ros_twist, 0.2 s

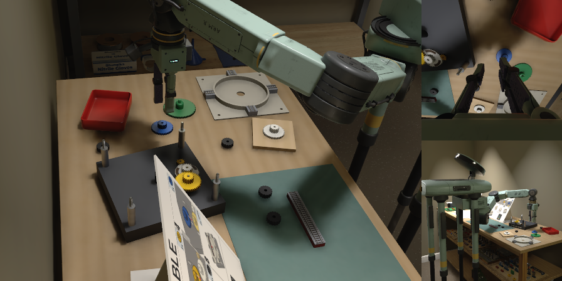R 716 -61 111, 1 -1 -100, 10 -100 1, 30. Base. Camera 883 787 703, -24 -74 -63, -97 25 7

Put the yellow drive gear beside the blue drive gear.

twist: {linear: {x: -0.009, y: 0.134, z: 0.067}, angular: {x: 0.01, y: 0.02, z: -1.38}}
gripper: {position: 0.030}
cmd_vel: {linear: {x: 0.000, y: 0.000}, angular: {z: 0.00}}
